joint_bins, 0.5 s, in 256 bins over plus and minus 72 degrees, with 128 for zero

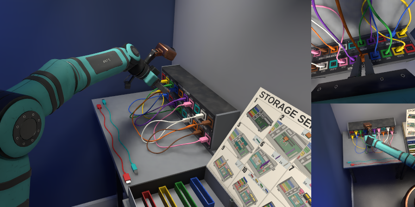R joints 4 12 87 -40 54 65, 879 -171 157, 44 -56 -71, 79 62 0, 11. Camera -97 -401 641, 85 23 -48, 27 -96 2

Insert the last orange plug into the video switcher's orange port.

132 132 125 129 125 126 0
